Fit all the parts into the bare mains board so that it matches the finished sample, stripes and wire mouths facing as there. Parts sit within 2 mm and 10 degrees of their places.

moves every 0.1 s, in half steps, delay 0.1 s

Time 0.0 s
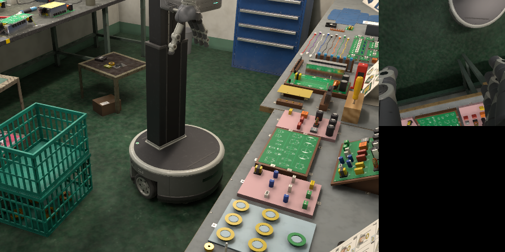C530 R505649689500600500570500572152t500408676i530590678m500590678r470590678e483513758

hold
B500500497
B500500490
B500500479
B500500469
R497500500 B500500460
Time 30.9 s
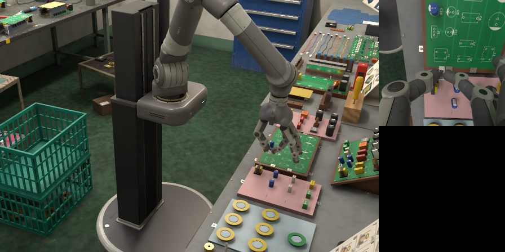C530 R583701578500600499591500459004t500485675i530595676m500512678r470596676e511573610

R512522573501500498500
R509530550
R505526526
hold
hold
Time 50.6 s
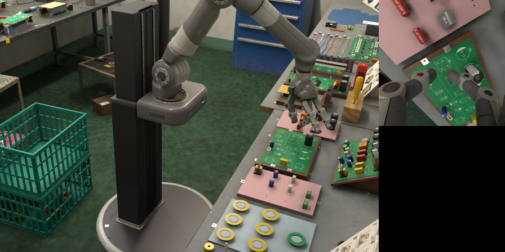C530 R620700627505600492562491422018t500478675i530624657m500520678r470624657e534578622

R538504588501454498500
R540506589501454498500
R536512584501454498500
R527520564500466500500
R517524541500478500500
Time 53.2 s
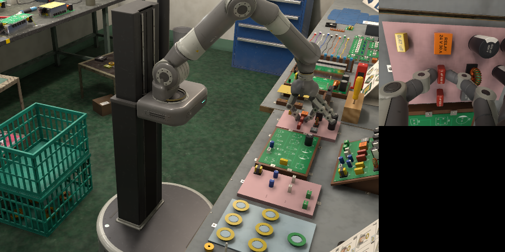C530 R630712652509600496590490458011t500481676i530624657m500515679r470624657e549587625

Rt500504499i500498502m500493497r500497503
Rt500507497i500494505m500488494r500493506
Ri500491508
R498488499t500509497i500492507m500487495r500492506
R498468496500498500500i500492506r500492506
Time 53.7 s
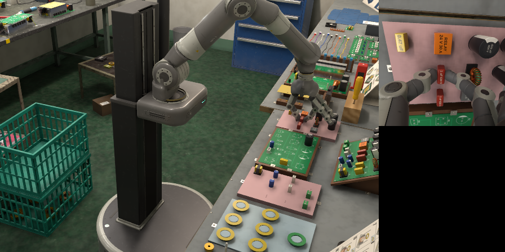C530 R630711652509600496590490458009t500481675i530617664m500514677r470617664e548586625

R492454481500486500500i500493505r500492506
R480454451500468500500i500495503r500492505e456478466
R471462430500454500500r500492505
R467472421502446501500
R467482421500444503500i500504498r500493504
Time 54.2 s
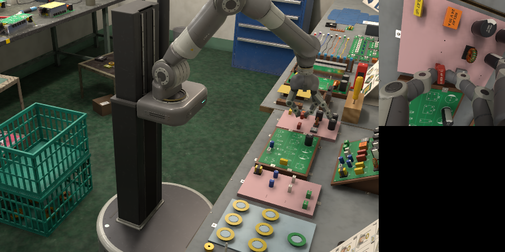C530 R624700636510600500599490496009t500482675i530603673m500514678r470604672e536580617

R466488420499446502500
R466490420500446500500
R464494419502444501500
R465498417499444502500i500499500r500498501
R467502419499444502500e466512449
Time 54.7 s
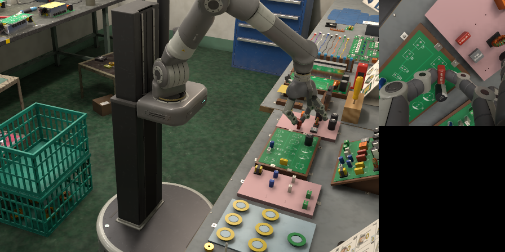C530 R615698616509599504590490543009t500482675i530607671m500514678r470600675e524579606

R467504421499444502500i500498501
R467508419500444500500i500495503r500498500
R466512420500446500500
R466518423499446502500r500498501
R472526435499454502500
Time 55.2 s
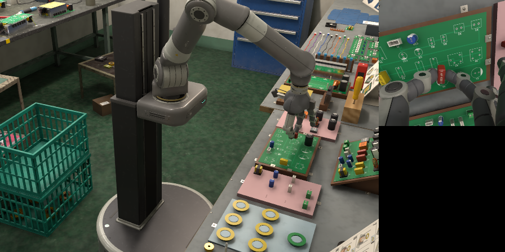C530 R605701592505600508551490585009t500482675i530601674m500514678r470597676e515584591

R482534455499468502500
R490528474499482502500
R497514490
hold
hold
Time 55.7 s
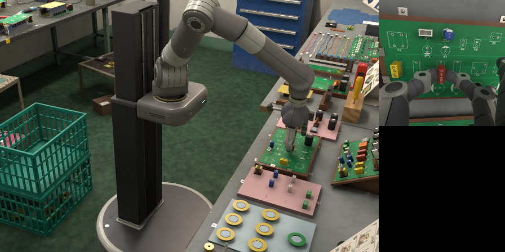C530 R603706587504600509541491591009t500482675i530601674m500514678r470596676e515588586

hold
Ri500504497m500488495r500506497
Ri500506496
Rr500506497
Ri500506496r500506497
Ri500506496r500506497
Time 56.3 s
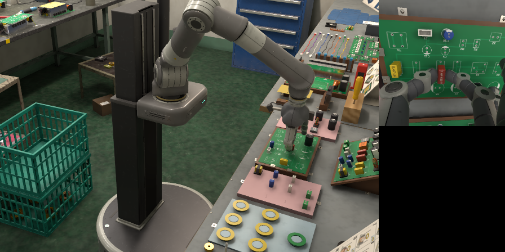C530 R603706587504600508541491591009t500482675i530606670m500514678r470602673e515588586

Ri500506496r500506496
Ri500506496r500506496
Ri500506496r500506496
hold
hold
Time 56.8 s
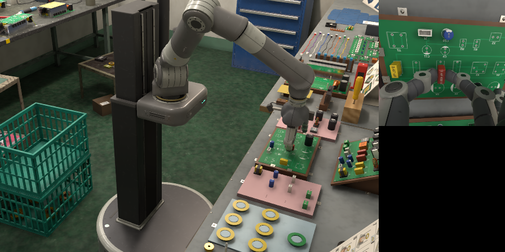C530 R603706587504600508541491591009t500482675i530617664m500514678r470612667e515588586

R500506500
R500512500501500498500
R500514500
R500510500
R500508500
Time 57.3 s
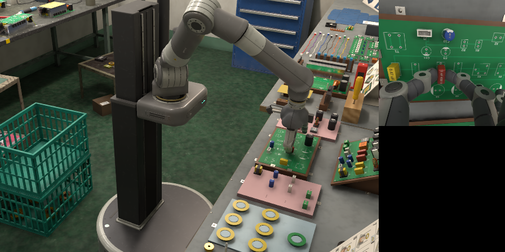C530 R603709587504599509541490591009t500482675i530617664m500514678r470613667e516589585

R500508500
hold
hold
hold
R500502500t500504499i500502498m500494498r500502498
Rt500501500i500499500m500499500r500499500
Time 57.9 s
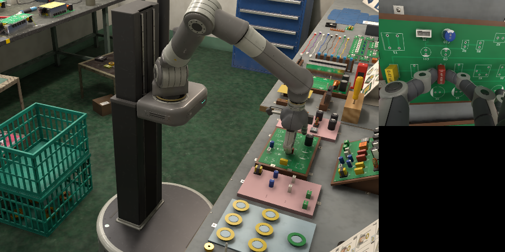C530 R603710587504600509541490591009t500482676i530617663m500514678r470613667e516589585

R500502500t500498500i500500501m500501500r500500501
Rt500497500m500502500
Rt500496500m500503500
Rt500496500m500503500
Rt500496500
R500498500t500496500
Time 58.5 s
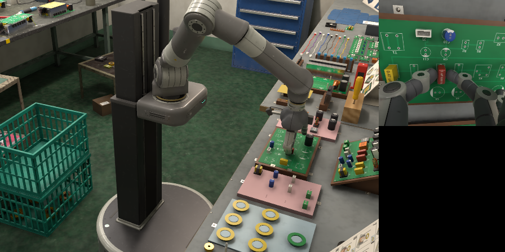C530 R603710587504600509541490591016t500479675i530617663m500518678r470613667e516589585

R500478503500504500500
R504460508500510500500t500499501i500502499m500502500r500503498
R510460526500530500500t500501501i500505496r500507494e496478525
R518472545502552501500i500505495r500509493
R524482554502562501500t500501500i500505496r500508493
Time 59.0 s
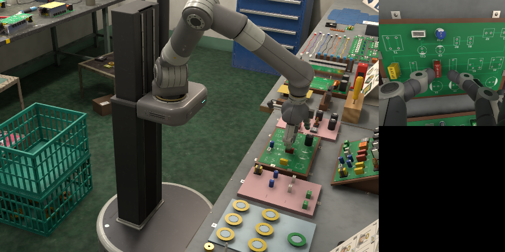C530 R606702592506599508561490579021t500476676i530620661m500520678r470619662e516584591

R524486557500564500500i500504497
R524488557499564502500r500502498
R523490556499564502500r500503497
R524492557499564502500r500503497
R523494556499564502500i500501499r500505496
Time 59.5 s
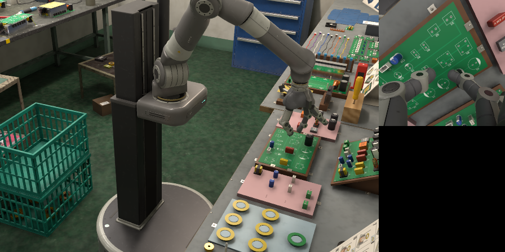C530 R611700607508600503594492534021t500477676i530623658m500521678r470620661e523579605

R525496555500564503500r500505496
R525496555500564503500i500502498
R524496554500564503500r500503497e528502529
R524496554502564501500
R524500554502564501500
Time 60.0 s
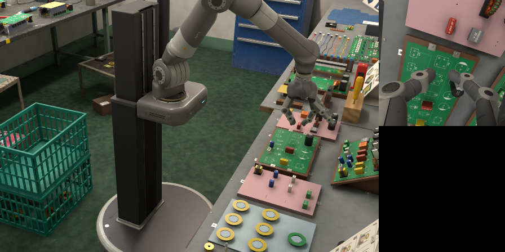C530 R618698622506600498596494472021t500477676i530623659m500521678r470624658e531579615

R524500557500564503500i500503497
R524500557502564504500
R525500555503564502500
R524502554502562501500
R523502556503562500500
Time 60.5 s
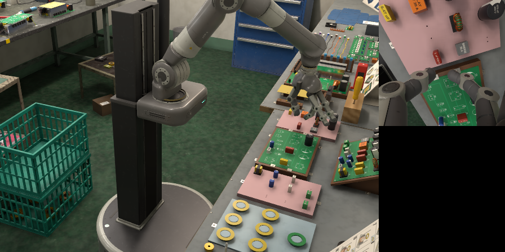C530 R625698637501600498561498421021t500477676i530622659m500521678r470624657e540581624

R523504556503564500500e524512524
R524506554500564500500e527514524
R524508554500564500500
R523508556501564498500
R523512556501564498500
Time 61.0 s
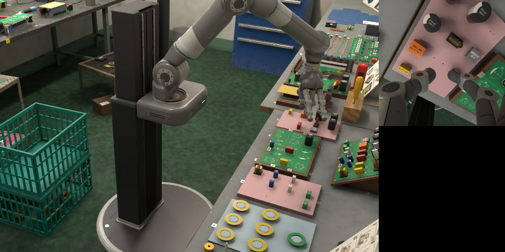C530 R631700653499600499503499400021t500477676i530622659m500521678r470624657e548585632

R522514553501560498500
R518522542500546500500
R512524527498532499500
R505516514500516497500
R502504504501504498500
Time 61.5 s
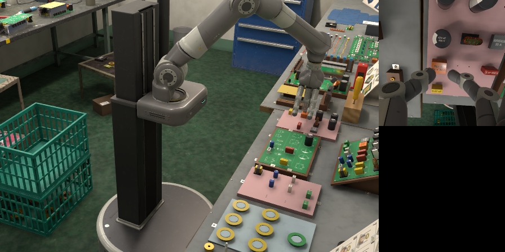C530 R636706664500600499459499409021t500477676i530622659m500521678r470624657e554589639

hold
hold
R500508500t500496500m500504500
R500518500t500490500m500510500
R500526500
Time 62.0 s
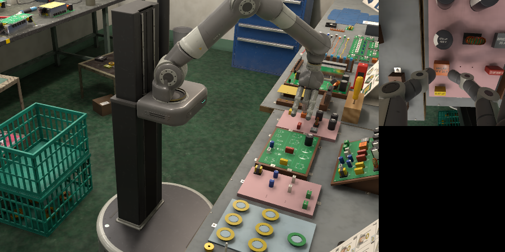C530 R636707664500600499459499409024t500475676i530622659m500523678r470624657e555590639

R500524500
R498518499
R498512499
hold
hold
